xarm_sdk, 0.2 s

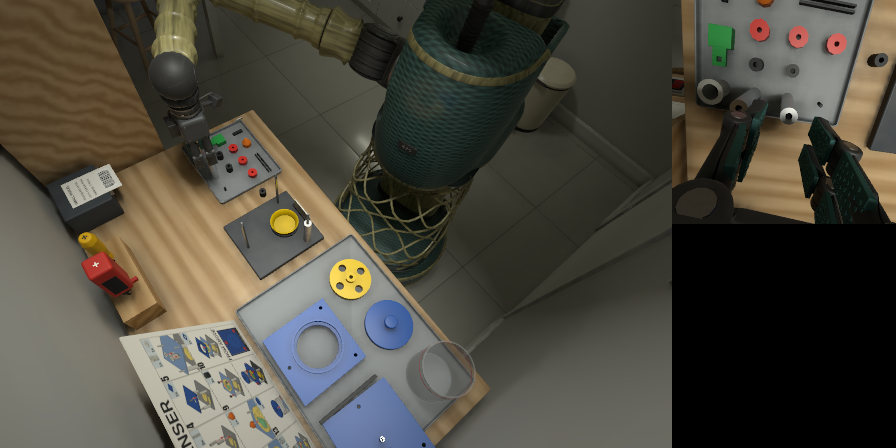R 603 -366 116, 0 0 -100, 39 92 0, 44. Camera 916 192 879, -42 -22 -88, -60 80 9
arm.set_servo_cartesian([602.5, -365.6, 116.1, -179.9, -0.2, 156.9])
arm.set_gripper_position(331)

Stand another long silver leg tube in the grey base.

arm.set_servo_cartesian([603.4, -365.5, 111.6, -179.7, 0.1, 156.9])
arm.set_gripper_position(225)
